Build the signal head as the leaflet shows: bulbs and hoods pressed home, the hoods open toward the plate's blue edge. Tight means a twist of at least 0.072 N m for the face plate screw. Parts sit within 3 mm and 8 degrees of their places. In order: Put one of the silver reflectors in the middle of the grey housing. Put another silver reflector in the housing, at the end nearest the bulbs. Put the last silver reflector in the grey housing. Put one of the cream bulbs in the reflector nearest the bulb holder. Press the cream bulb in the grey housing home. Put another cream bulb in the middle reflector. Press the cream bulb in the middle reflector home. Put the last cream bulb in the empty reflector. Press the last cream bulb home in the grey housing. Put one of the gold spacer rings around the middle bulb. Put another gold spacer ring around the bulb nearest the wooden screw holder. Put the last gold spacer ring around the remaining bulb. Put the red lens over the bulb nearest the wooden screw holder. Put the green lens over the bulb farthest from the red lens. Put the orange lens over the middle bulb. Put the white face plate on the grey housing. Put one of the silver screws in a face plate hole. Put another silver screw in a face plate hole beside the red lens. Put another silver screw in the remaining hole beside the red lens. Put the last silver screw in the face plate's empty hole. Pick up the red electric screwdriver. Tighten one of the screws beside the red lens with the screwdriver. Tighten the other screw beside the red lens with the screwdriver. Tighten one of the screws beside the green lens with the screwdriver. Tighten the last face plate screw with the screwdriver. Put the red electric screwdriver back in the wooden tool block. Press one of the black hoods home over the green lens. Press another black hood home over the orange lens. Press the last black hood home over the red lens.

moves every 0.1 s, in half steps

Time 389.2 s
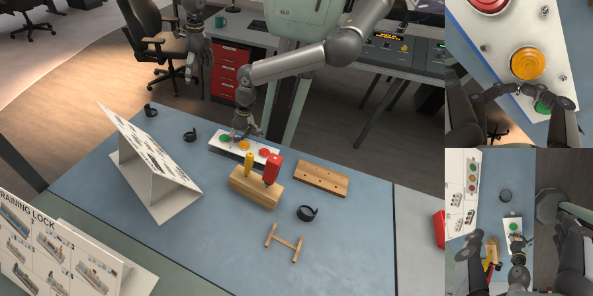C547 R479609453500600500543500590126t500427645i523571647m500571647r477571647e450518518 L525677427500600500415500447004t500512630i523398629m500491632r477402633e586567412

Lt500500499m500502498
Lt500499497i500502502m500505496r500498498
Lt500498497i500506505r500501501
Li500507506r500503502
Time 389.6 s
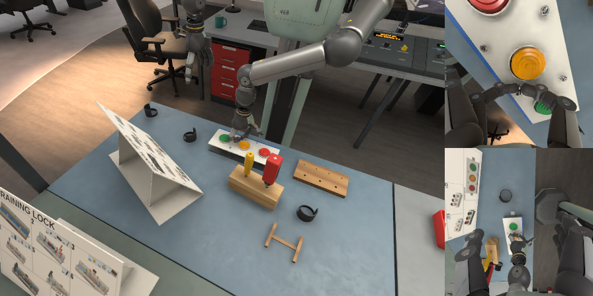C547 R479609453500600500543500590126t500427645i523571647m500571647r477571647e450518518 L525677427500600500415500447003t500513628i523399631m500492630r477403634e586567412

Lt500496499i500507506m500505498r500503503
Li500506505r500504503
Li500506504r500507504
Lt500497498i500505503m500506497r500507504
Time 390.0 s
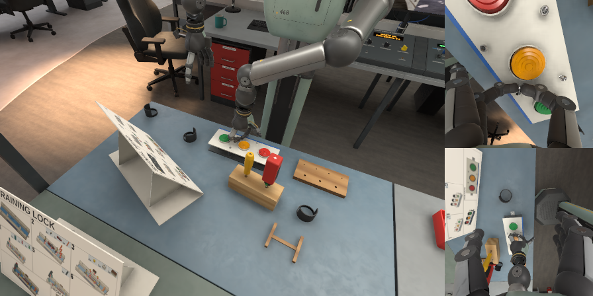C547 R479609453500600500543500590126t500427645i523571647m500571647r477571647e450518518 L525677427500600500415500447002t500512629i523410639m500492631r477410639e586567412

Li500503502r500506504
L503496501r500507504
L503492501
L503484501
